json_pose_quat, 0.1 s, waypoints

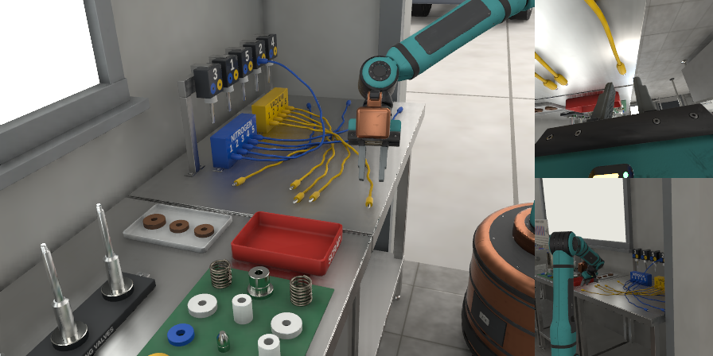R 439 619 859, -20 61 -77, -95 -30 0, 31. Camera 91 1572 1349, 49 -76 -44, -85 -52 -6
{"arm": {"position": [0.439, 0.619, 0.859], "rotation": [0.200, -0.758, 0.556, 0.277], "gripper": 0.031}}

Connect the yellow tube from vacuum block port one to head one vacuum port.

{"arm": {"position": [0.436, 0.633, 0.833], "rotation": [0.200, -0.756, 0.559, 0.276], "gripper": 0.027}}
